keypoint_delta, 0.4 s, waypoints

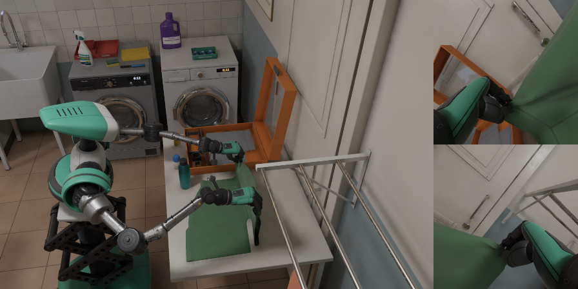R 147 1150 1082, 58 81 8, 80 -59 12, 0, tips 19 37 124, 22 51 126, 4 46 124, -12 47 121, -28 49 109. L 96 1253 1478, 37 90 25, -91 40 -10, 1, tips 17 -35 124, 22 -51 126, 4 -50 126, -13 -47 121, -27 -49 109. Base. Camera 1418, -1 62 79, 100 1 0

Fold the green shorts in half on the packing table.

R537513509504497501504496501t503545473i496472484m502488493r500500501l500500500 L528509509509498495500501494t505455473i496528485m501515491r500499500l500500500 B500500500
